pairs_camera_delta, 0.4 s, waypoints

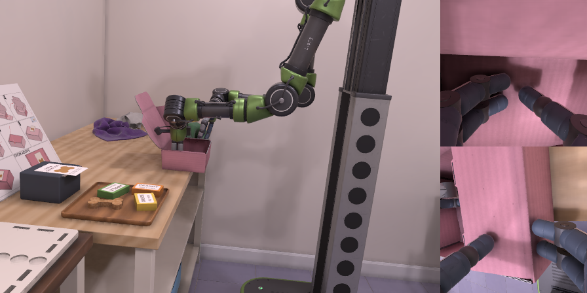R -76 -35 1621, -35 88 -32, 2 35 94, 38, tips 0 -27 144, 12 26 145, -12 29 146. L -152 47 1496, -4 90 44, 6 -44 90, 8, tips 0 14 146, 12 -12 147, -12 -12 147. Base. Camera 414, 8 -97 -22

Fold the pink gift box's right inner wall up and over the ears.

R: position x=-2 y=+4 z=-1 rotation rx=-0.7 ry=-0.1 rz=+0.2 grip=+16 thumb thumb_x=+0 thumb_y=-10 thumb_z=+2 index index_x=+0 index_y=+7 index_z=+2 middle middle_x=+0 middle_y=+5 middle_z=+2 | L: position x=+3 y=+16 z=+3 rotation rx=+0.0 ry=+0.5 rz=-1.5 grip=+20 thumb thumb_x=+0 thumb_y=+0 thumb_z=+0 index index_x=+0 index_y=-16 index_z=+5 middle middle_x=+0 middle_y=-22 middle_z=+5 | base forward=+0 left=+0 turn_left=+0.0
